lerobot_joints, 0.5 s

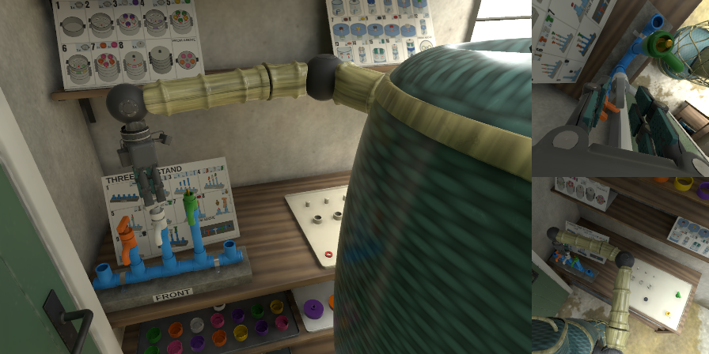R joints 95 -6 88 83 -84 -88 -11, 626 347 329, -1 0 -100, -98 -17 1, 40. Torso joints 776. Base. Camera -90 328 722, 81 -34 -48, -41 -91 -4
{"j1.pos": 95.5, "j2.pos": -5.8, "j3.pos": 88.1, "j4.pos": 83.3, "j5.pos": -83.9, "j6.pos": -88.2, "j7.pos": -11.2, "grip.pos": 36, "t1.pos": 776.0, "forward.pos": 0.0, "left.pos": 0.0, "turn_left.pos": 0.0}

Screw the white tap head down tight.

{"j1.pos": 94.0, "j2.pos": -5.9, "j3.pos": 87.1, "j4.pos": 83.4, "j5.pos": -85.5, "j6.pos": -87.4, "j7.pos": -26.1, "grip.pos": 36, "t1.pos": 776.3, "forward.pos": 0.0, "left.pos": 0.0, "turn_left.pos": 0.0}
